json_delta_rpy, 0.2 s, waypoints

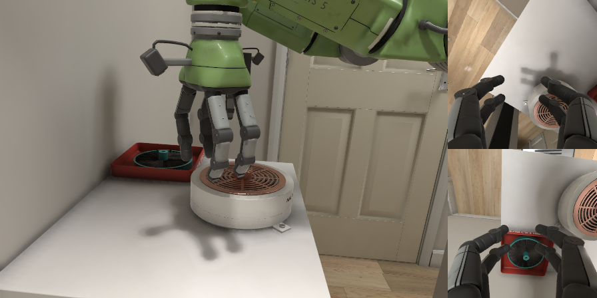R 485 -233 143, 0 0 -100, 0 100 0, 44, tips 19 -30 147, 18 30 147, -18 30 147, -18 -30 146. L 509 150 152, 0 0 -100, 48 -88 0, 60, tips 18 38 147, 18 -38 146, -18 -39 147, -18 38 147. Base. Camera 515 586 298, -5 -96 -29, -100 3 5

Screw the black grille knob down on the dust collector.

{"right": {"position": {"x": 0.6, "y": 0.4, "z": 0.3}, "rotation": {"roll": 0.0, "pitch": -0.1, "yaw": 0.0}, "thumb": {"thumb_x": 0.0, "thumb_y": -0.1, "thumb_z": 0.0}, "index": {"index_x": 0.0, "index_y": 0.3, "index_z": 0.1}, "middle": {"middle_x": 0.0, "middle_y": -0.7, "middle_z": -0.7}, "ring": {"ring_x": 0.0, "ring_y": -0.3, "ring_z": 0.1}}, "left": {"position": {"x": 11.8, "y": 35.6, "z": 0.9}, "rotation": {"roll": 0.0, "pitch": 0.1, "yaw": 11.5}, "thumb": {"thumb_x": -0.4, "thumb_y": 0.6, "thumb_z": 0.4}, "index": {"index_x": 0.0, "index_y": -0.3, "index_z": -0.1}, "middle": {"middle_x": 0.0, "middle_y": 0.3, "middle_z": 0.0}, "ring": {"ring_x": 0.0, "ring_y": 0.4, "ring_z": 0.4}}, "base": {"forward": -0.1, "left": 0.1, "turn_left": 0.0}}
